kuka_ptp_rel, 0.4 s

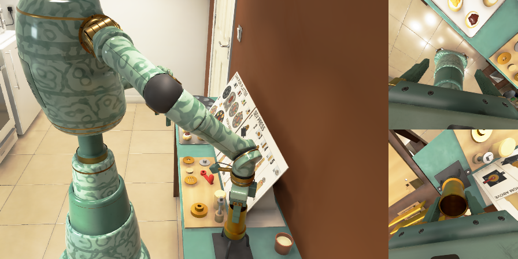R joints 24 84 -65 73 112 -57 -136, 268 -636 163, 0 0 -100, 70 71 0, 56. L joints 12 -5 -34 92 50 -131 82, 347 36 142, 0 0 -100, 0 -100 0, 110. Torso joints 528. Base. Camera -252 -1186 881, 46 73 -51, 86 -51 4

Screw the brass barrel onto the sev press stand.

R: PTP_REL {A1 0.35, A2 0.03, A3 -0.40, A4 0.47, A5 -0.94, A6 0.13, A7 48.15}
R: GRIP(46.1)
L: PTP_REL {A1 -0.04, A2 0.03, A3 0.02, A4 0.07, A5 0.01, A6 -0.01, A7 -0.01}
